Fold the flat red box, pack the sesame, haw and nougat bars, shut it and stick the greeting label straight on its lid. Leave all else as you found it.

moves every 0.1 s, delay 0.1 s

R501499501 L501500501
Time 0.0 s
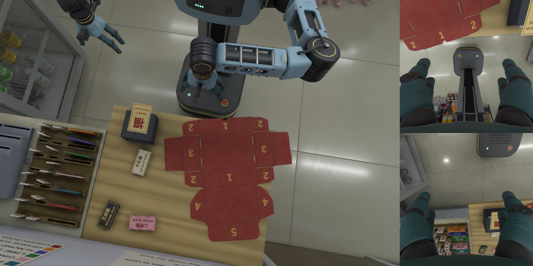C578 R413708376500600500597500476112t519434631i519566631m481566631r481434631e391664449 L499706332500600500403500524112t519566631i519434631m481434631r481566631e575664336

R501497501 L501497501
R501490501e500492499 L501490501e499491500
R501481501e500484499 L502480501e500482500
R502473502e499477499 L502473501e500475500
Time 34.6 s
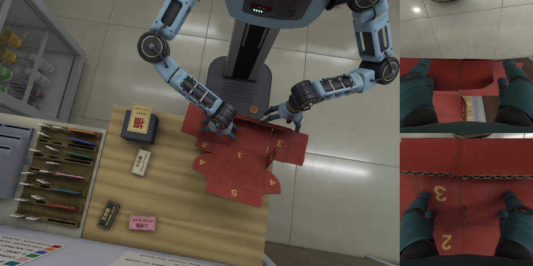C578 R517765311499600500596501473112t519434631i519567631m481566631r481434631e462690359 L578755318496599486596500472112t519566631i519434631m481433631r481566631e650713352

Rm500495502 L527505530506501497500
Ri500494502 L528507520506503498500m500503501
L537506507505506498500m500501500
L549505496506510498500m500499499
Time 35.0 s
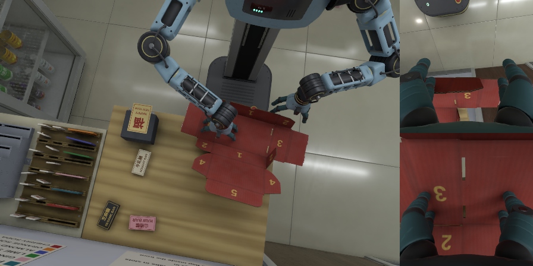C578 R517765311499600500596501473112t519434631i519566631m481566631r481434631e462690359 L587756327497600493595500470112t519566631i519434631m481435632r481566631e658710357

L553504489505512497500
Rr500502501 L548503487505511498500
L529503483503508498500m500499500
L509503478
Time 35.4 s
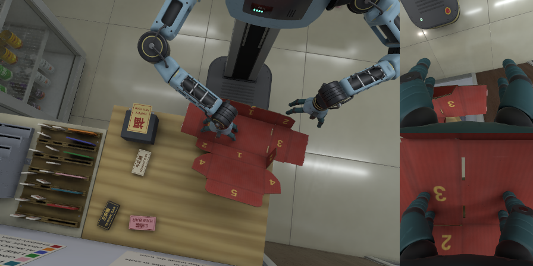C578 R517765311499600500596501473112t519434631i519566631m481566631r481434631e462690359 L604758324499600499591500458112t519566631i519434631m481434631r481566631e670700363

Ri500494503 L493503470500505499500
Rr500502502 L486502464500507499500
Rm500495503 L480499463500512500500
L475495465500515500500
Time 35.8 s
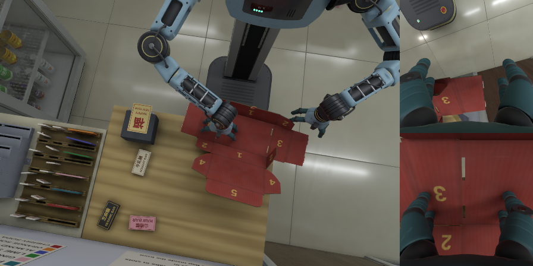C578 R517765311499600500596501473112t519434631i519566631m481566631r481434631e462690359 L602758312500600501586500450112t519566631i519434631m481434631r481566631e664703357

L469493470499520500500
L464492474499526500500
L460493480499531500500
Ri500494502m500496501r500503500 L457496485499535500500
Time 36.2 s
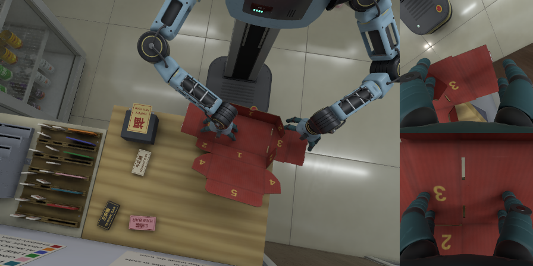C578 R517765310499600500596500473112t518434631i519566631m481566632r481434632e461690359 L593757303500600501572501431112t519566631i519434631m481435632r481566631e656705350

L455499493499537500500m500498499
Rt499501500 L454503500499538500500
L456506504499540500500m500497499
Ri500494502 L460508506499541500500
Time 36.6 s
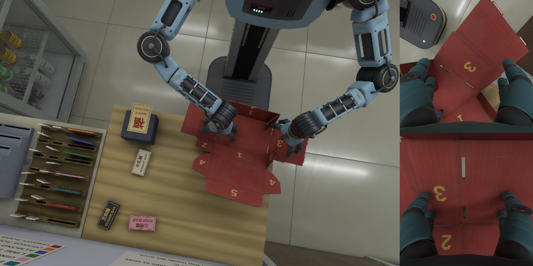C578 R517765311500600500596500473112t518434631i519566631m481566631r481434631e461690359 L576757301500600500529500404112t519566631i519434631m481435632r481566631e641706341

L465510505500543501500
Rt500501500m500495501 L467512503500543501500m500497499
L475511502500535501500
Rr500502501
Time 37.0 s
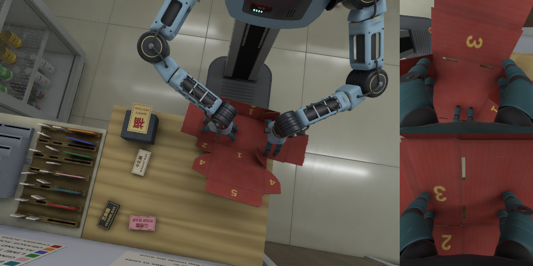C578 R517765311499600500596501473112t518434631i519566631m481566631r481434631e461690359 L566760302500600501485500401112t519566631i519434631m481433631r481567631e634706338

Ri500493502 L501500500499500500500m500499499
Rm500495502 L516495499500480500500
Rt500501501 L527492497500466500500
L532490497500460500500
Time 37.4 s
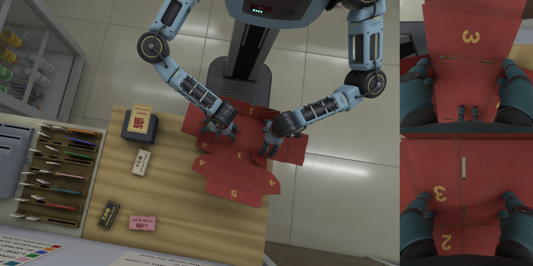C578 R517765311499600500596501473112t519434631i519566631m481566630r481434631e462690359 L568760302500600500493500400112t519566631i519434631m481433631r481566631e635706338

L535490496500459500500
L536490497500459499500m500500499
Ri500493503 L540492498500459499500m500501500
Rm500495503 L544494500500459499500
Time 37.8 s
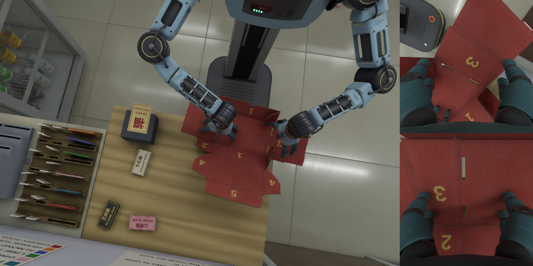C578 R517765310499600500596501473112t519434631i519566631m481566631r481434631e462690359 L578756300500600500535500406112t519566631i519434631m481433630r481566631e642706341

Rt499501501r500503502 L547496504498461502500m500501501
L547499508495463504500
L546503515488466508500e555485541
L545507521481470512500
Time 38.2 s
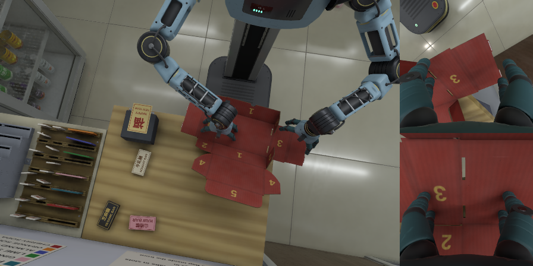C578 R517765311499600500596501473112t518434631i519566631m481566631r481434631e462690359 L594755302497600496574499433112t519566631i519434631m481434631r481566631e654705349

L543509527475473514500
Rr500503501 L541510530473475515500
Rt500501500 L537514529471479514500
Rm500495501r500503500 L533522525471485514500
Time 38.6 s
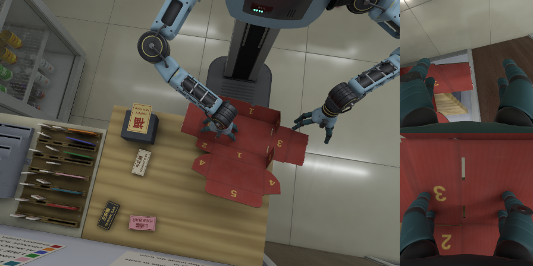C578 R517765311499600500596501473112t518434632i519566631m481566632r481434632e462690359 L610759309488593464592497462112t519566631i519434631m481434631r481566631e676693368

L526529522471492513500
L520533517474497511500
Rt500502500 L513532510479500508500
L504528496487501505500
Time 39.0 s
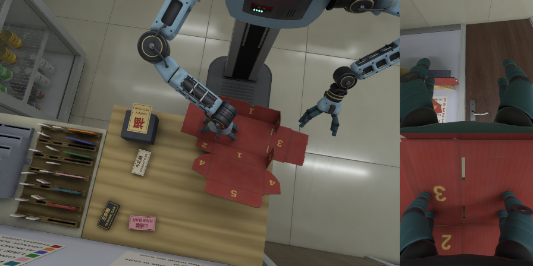C578 R517765310499600500596501473112t519434631i519566631m481566631r481434631e462690359 L619768315482573435596500472112t519566631i519434631m481434631r481566631e682680378

L497524483
L492521473
Rm500496502 L491511472499500499500
Rr500503502 L492487480499501499500
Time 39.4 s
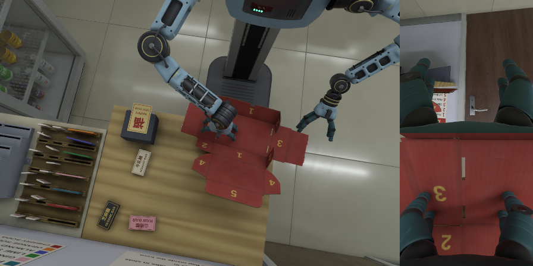C578 R517765310500600500596500473112t519434631i519566631m481566631r481434631e462690359 L618776310478567429596501471112t519566631i519434631m481434631r481566631e681689379

L491464488500506500500
L488450492500514500500
Rt499501501 L481449491500521500500
L473451490501525499500
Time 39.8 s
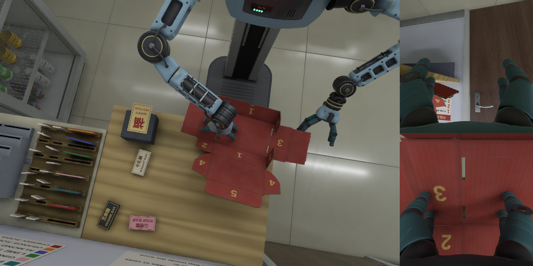C578 R517765311499600500596501473112t519434631i519566631m481566631r481434631e462690359 L615765305472567431593500462112t519566631i519434631m481435631r481566631e681686377

L467455491502525499500m500499500
L461458494504521498500
L457463499506516496500
Rr500503501 L452470505509510494500
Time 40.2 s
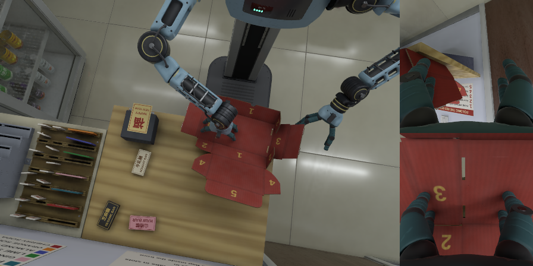C578 R517765310499600500596501473112t518434631i519566631m481566631r481434631e462690359 L602749302456571445578500438112t519566631i519434631m481435632r481566631e682679374

L450478510511505492500m500498499
L447486512511502491500m500497499
Rt500502501 L453492511509501492500
L468496508506501495500
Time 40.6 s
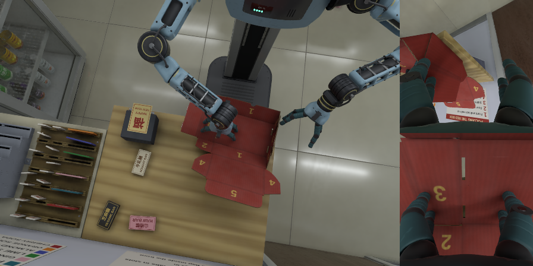C578 R517765311499600500596501473112t518434631i519566631m481566631r481434631e462690359 L587744306460580455575500434112t519566631i519434631m481436632r481566631e677690368

Lm500496498
hold
Lm500495498
L499500500m500495498
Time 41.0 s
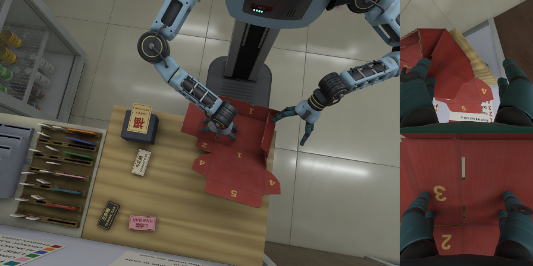C578 R517765310499600500596501473112t519434631i519566631m481566631r481434631e462690359 L581743307463583458575500433112t519566631i519434631m481435631r481566631e671697362

Rm500496501 L507500498499499501500t500490500i500510500m500507499r500490500
L526500494496498503500t500487500i500513500m500511500r500488500
L545498491497495502500t500488500i500512500m500512500r500489500
Rt500501500 L552490490505489496500t500489500i500511500m500512500r500490500
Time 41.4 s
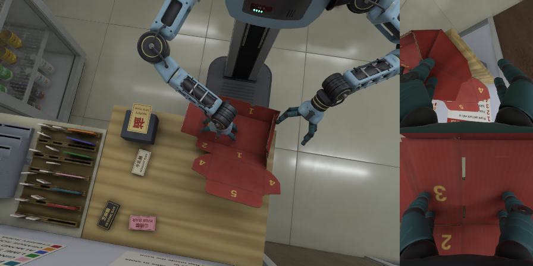C578 R517765310499600500596501473112t519434631i519566631m481566631r481434631e462690359 L586743306462581456576500435097t519556631i519443631m481442631r481557632e673695364

Rr500503500 L547480490515483490500t500489498i500512499m500511500r500489500
L535471490521478486500t500495500i500510498m500510498r500489498
L521466492523477487500t500495499i500505500m500504500r500496500
Rm500496502 L504464494522477489500i500503499m500504498r500496498
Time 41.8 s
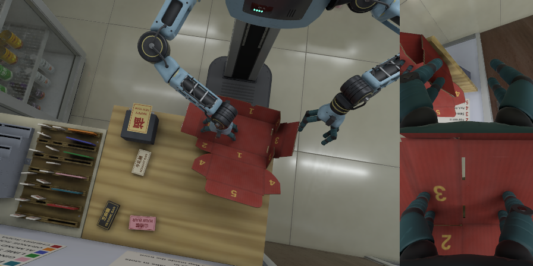C578 R517765310499600500596501473112t519434631i519566631m481566631r481434631e462690359 L602737302478591464587501451075t519546630i519455630m481454631r481546631e678686367

L485468496519480491500t500497499
L464483498515487493500
Rr500502502 L448498499510493495500e446521452
L438509500507498496500
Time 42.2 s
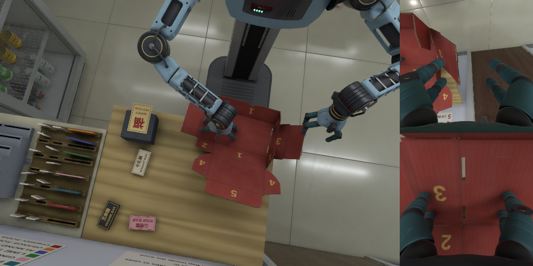C578 R517765310500600500596500473112t519434631i519566631m481566631r481434630e461690359 L597728301493598481596501471070t519543630i519457630m481457629r481543630e666693352

L434513501505499497500e444513464
L433514501505500498500e444506468
L434516501505500499500e444502473
L437518500505500499500
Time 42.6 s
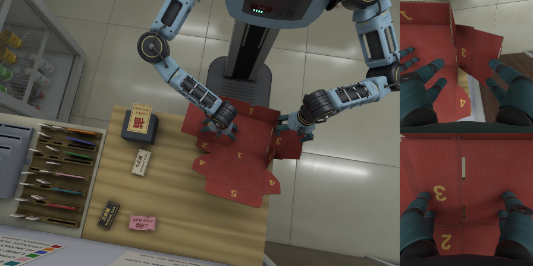C578 R517765310499600500596501473112t519434631i519566631m481566631r481434631e462690359 L575733301497599488596499472070t519543630i519457630m481457629r481543629e646698339

Rt500501501 L443525500505500499500
L456537500505500499500
L468548500505500499500
L479556500505500500500
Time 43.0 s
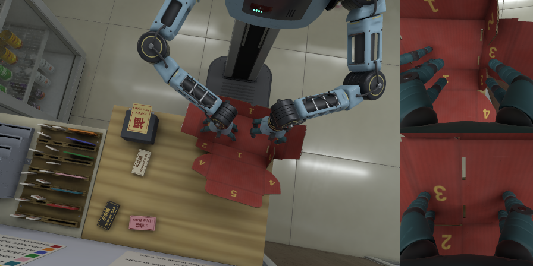C578 R517765310499600500596501473112t519434631i519566631m481566631r481434632e462690359 L557742301500600495596499472070t519543630i519457630m481457629r481543629e628700333

L486555500504500500500
Rr500501500 L492546500
L496535500
L499527500
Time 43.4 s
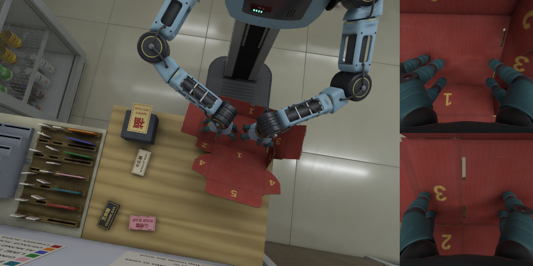C578 R517765310499600500596501473112t519434632i519566631m481566631r481434631e462690359 L552760301501600500596500472070t519543630i519457630m481457629r481543629e620705335

R499502503m500495502 L500521501
R497489505501500502500t499501500i500492502
R490479507501501504500 L501508501
R475475508500501505500m500497501r500499500e483483507
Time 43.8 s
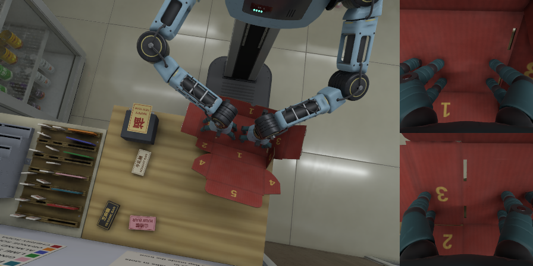C578 R516763312498600501596502473111t518435632i519562632m481564632r481435631e461690359 L552765301500600500596500472070t519543629i519457629m481457629r481544629e620707336

R460480510500500507500t500499499i500503499m500502499 Lr500499500
R447485512500500508500i500506499m500504499
R440487513500500510500
R436488514499500510500i500504499m500502499 Lt500499500
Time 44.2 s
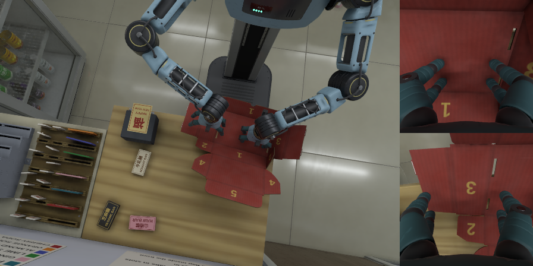C578 R502756315491600500596509472112t518434631i519563632m481565632r481434631e454684364 L552765301500600500596500472070t519544629i519457629m481457629r481544629e620708336

R438489510499500510500i500502499 Li500499500
R446490500500502510500 Lr500498500
R457492484500504510500 Li500499501
R470493463499507509500e512494483 Li500498501m500499501
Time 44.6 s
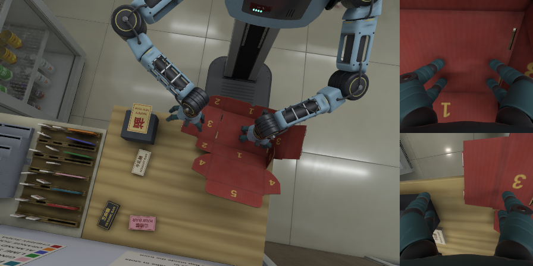C578 R481752318480598499594519471112t518434631i519566631m481566631r481434631e444680374 L552765301500600500596500472070t519544629i519458629m481457629r481544629e620708336

R479495447499508508500 Lt500498501
R485496439498509507500 Lr500498501
R491500444497509503500
R500506458495507494500 Lr500498501
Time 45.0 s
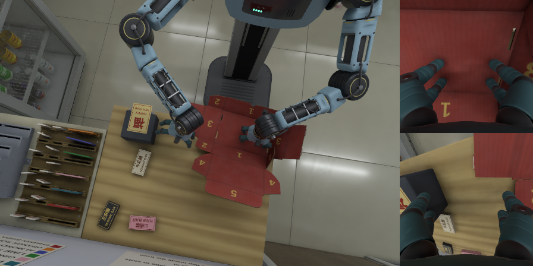C578 R473751300471596501589527462112t518434631i519566631m481566631r481434631e451679366 L552765301500600500596500472070t519543629i519457629m481457629r481543629e620708336

R509514475493504485500
R515519488492502479500
R517519501494501479500 L500508501
R518514515499501484500
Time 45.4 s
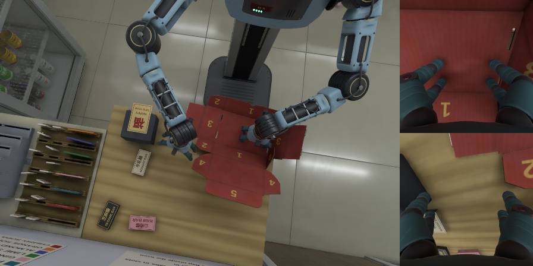C578 R476755292487599496589510456112t518434631i519566631m481566631r481434631e455682362 L552764301500600499596500472070t519543629i519457629m481457629r481543630e620708336

R517508527503502490500 Lr500498500
R517504535505506494500e486499514
R519501538504510497500 Li500498501
R523496535503514499500
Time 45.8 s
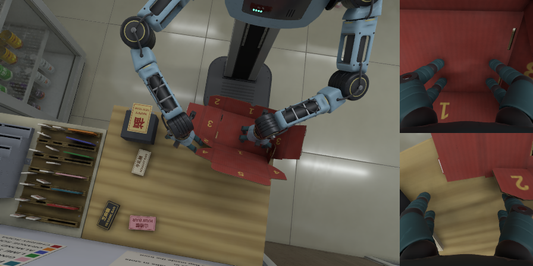C578 R482758301500600498588500452112t518434631i519566631m481566631r481434631e450685367 L552764301500600500596500472070t519543629i519457629m481457629r481543629e620708336

R528491530502518500500
R533489525501525500500
R538490520500530500500i500501500
R542494515500534499500 L501508501500500500500
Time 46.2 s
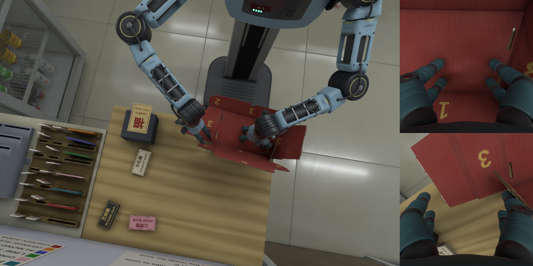C578 R492755311499600500574500433112t518434631i519565631m481566631r481434631e447684371 L552764301500600500596500472070t519543629i519457629m481457630r481543629e620708336

R545499509500536499500
R545505503501538499500
R540507499501534500500i500502499e522509481
R526506497500522500500i500502499e516505486
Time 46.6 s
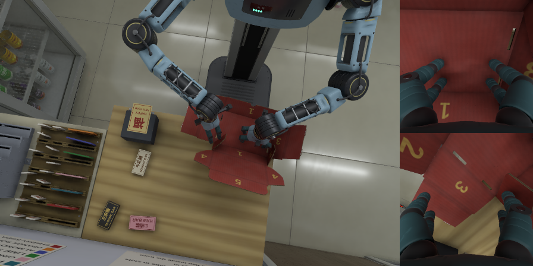C578 R506755314500600500539500408112t518434631i519565632m481566631r481434631e451686367 L552764301500600500596500472070t519543629i519457630m481457630r481543629e620708336

R512503498500510500500i500502499
Ri500502499 L500508501i500498500
Ri500502499 Lm500500499r500498500
hold
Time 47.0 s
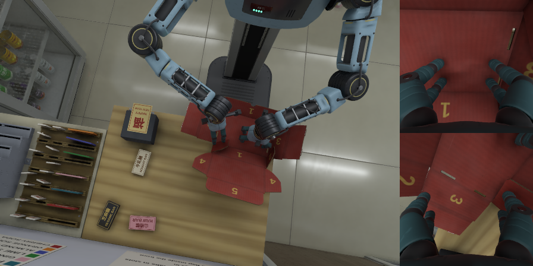C578 R511756313500600500525500403112t518434631i519566631m481566631r481434631e455688363 L552764301500600500596500472070t519543629i519457630m481457630r481543629e620708336

hold
R500500500
R499501499
Lm500500501
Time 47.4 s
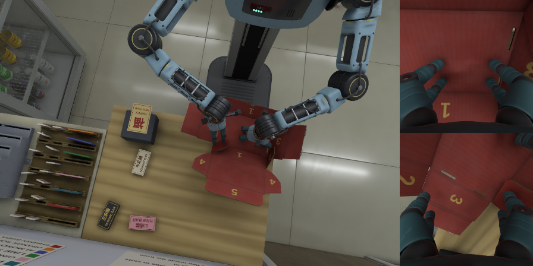C578 R511756313500600500526500403112t518434631i519567631m481566631r481434631e455688363 L552765301500600500596500472070t519543629i519457629m481457629r481543629e619708336

hold
hold
R483497500500486500500
R466494500500472500500i500499500
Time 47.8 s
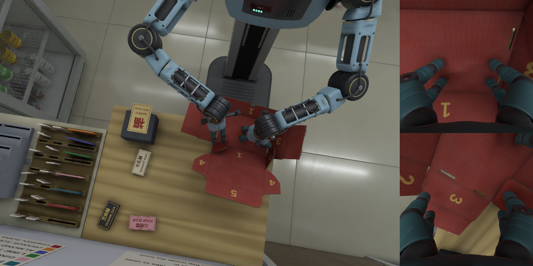C578 R511756313500600500526500403112t518434631i519567631m481566631r481434631e455688363 L552764301500600500596500472070t519543629i519457629m481457629r481543629e619708336

R454491501500462500500
R452492503500461500500
R459495514500463500500
R466500527500466500500 Li500497501
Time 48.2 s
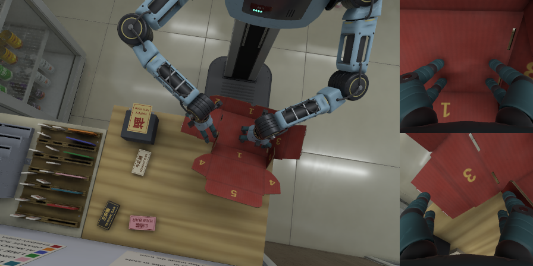C578 R496753314500600500563499423112t518434631i519566631m481566631r481434631e448685370 L552764301500600500596500472070t519543629i519457629m481457629r481543629e620708336

R473506544500468501500
R476510556501469501500e474491545
R480511563501470501500e476490549
R484510565501471500500e480489550
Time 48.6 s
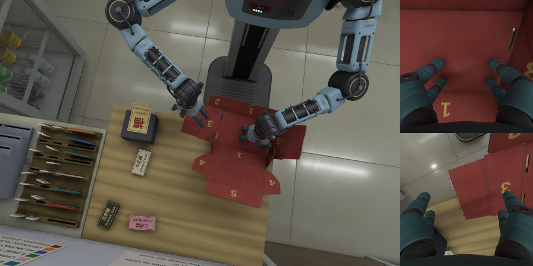C578 R486755329500600499588500453112t518434631i519566631m481566631r481434631e439682383 L552764301500600500596500472070t519543629i519457629m481457629r481543629e620708336

R495507566501474500500 Lr500499500
R506504564501478500500
R516501552501484500500
R521500536501489500500
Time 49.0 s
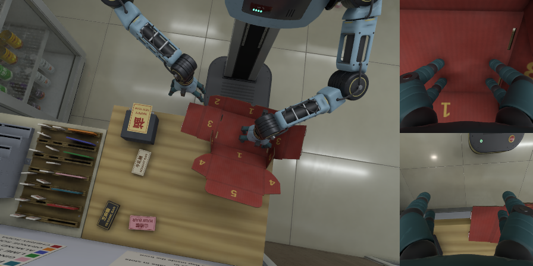C578 R485757351500600499598500481112t518434631i519566631m481566631r481434631e433679400 L552764301500600500596500472070t519543629i519457629m481457629r481543629e620708336

R527500514 Lt500498500
R532501497
R526502483 Li500496500
R515503474501499500500
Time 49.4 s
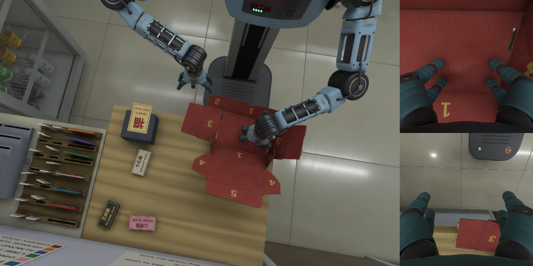C578 R494758356500600500599500488112t518434631i519566631m481566631r481434631e433680399 L552764301500600500596500472070t519543629i519457629m481457629r481543629e620708336

R503503465500496500500
R497501459500492500500 Lr500500501
R498499456500488500500m500501500 Lt499498500
R503495456500485500500e512498471
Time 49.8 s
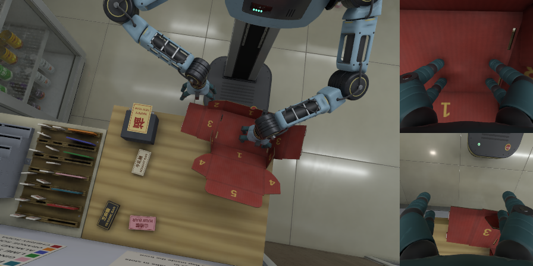C578 R495758342500600500600500496112t518434631i519566631m481565631r481434631e437683387 L552764301500600500596500472070t519543629i519457629m481457629r481543629e620708336

R510493457500478500500
R517492458499472500500
R524494461499467500500
R530497465499464500500m500502499 Lt500498501
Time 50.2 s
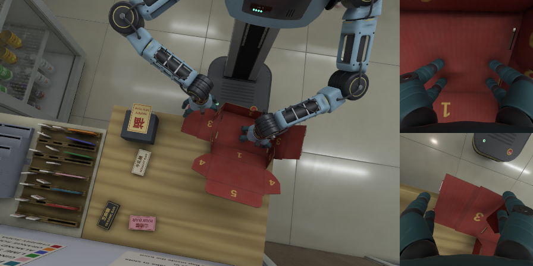C578 R499756330500600501598500521112t518434631i519566631m481565632r481434631e442683379 L552764301500600500596500472069t518543629i519457629m481457629r481543629e620708336

R536501471500462500500 Lt501498501
R539504476499461500500m500503499
R538507481499459500500 Li500495501
R535509484499457500500m500503499
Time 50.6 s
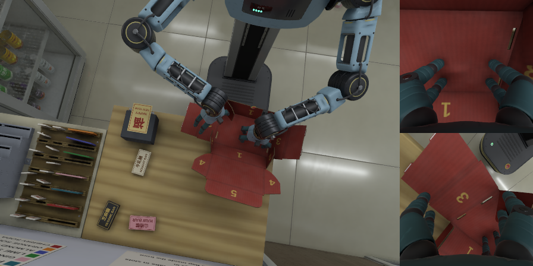C578 R511757319500600501578500562112t518434631i519566631m481565632r481434631e451684366 L552764301500600500596500472069t518542629i519457629m481457629r481543630e620708336

R532511485500456500500m500502499e528503478 Lt501499500
R528512486500458499500e526502481
R519509490499470499500 Lr500501500
R508505496499487500500m500501499r500501500
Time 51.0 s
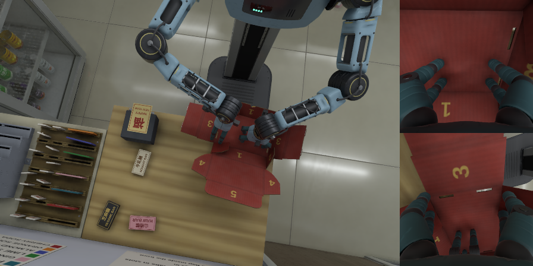C578 R522761314500600501534499594112t518434631i519566631m481567631r481433631e463686357 L552764301500600500596500472069t519542629i519457630m481457629r481542629e620707336

R492498503499510500500
R479493509500528500500 Lt500501500i500496500
R471490513500539500500 Lm500500499
R468489516500543500500
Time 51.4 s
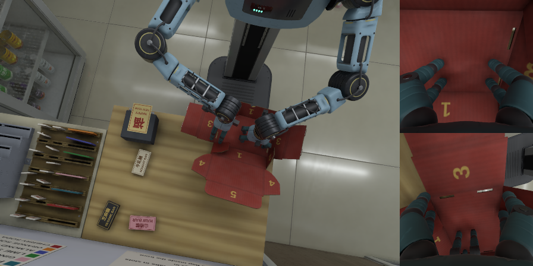C578 R519759315500600500549500587112t518434631i519566631m481567630r481435631e460685359 L552764301500600500596500472069t519542629i519457629m481457629r481543629e620707336

R466490518500543500500m500501500
R464491520500543500500m500500501 Li500495500
R461493524501543500500e470492532 Lt500501501m500500501
R459496529500543499500m500499501
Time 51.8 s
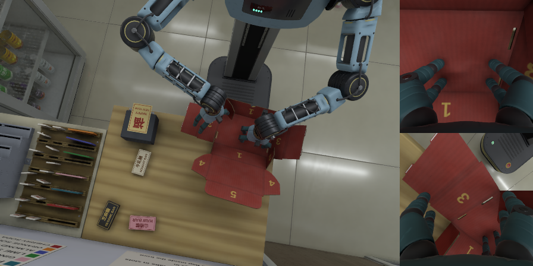C578 R507756322500600499586500552112t518434631i519566631m481567631r481434631e450684368 L551765301500600500596500472069t519543629i519457629m481457629r481543629e620708336

R461501537498542496500
R464507545494541492500m500499500
R469513554489539489500
R473517557485536488500
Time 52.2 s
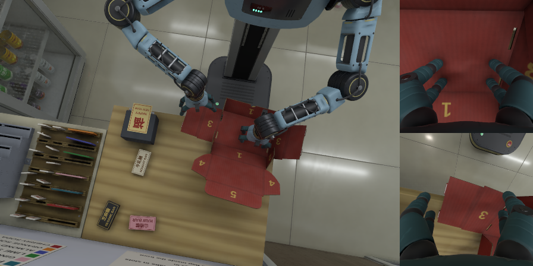C578 R492757337506599491600494498112t518434631i519566631m481566631r481434631e435681392 L551764301500600500596500472072t519543629i519455629m481457629r481544629e619708336

R479519552479529493500
R484520543474521501500
R490521532470512511500 Li500499500m500499500
R494521523467507518500 Li500499501r500499500
